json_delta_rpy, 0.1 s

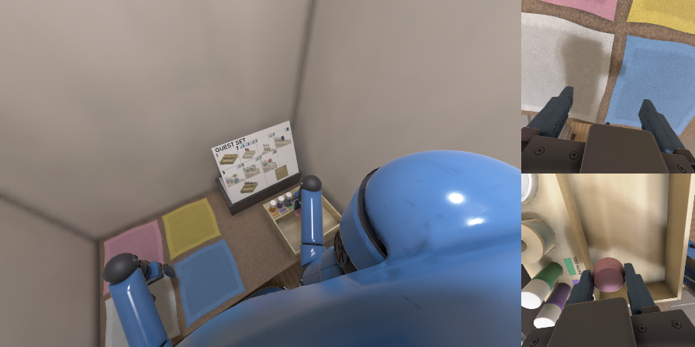R 355 -401 125, 0 1 -100, -100 -1 0, 45. L 377 237 147, 0 0 -100, 1 -100 0, 94. Base. Camera 97 -37 911, 55 -31 -78, -49 -87 0

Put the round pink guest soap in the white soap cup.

{"right": {"position": {"x": -0.3, "y": -20.9, "z": -0.1}, "grip": 0.44}}
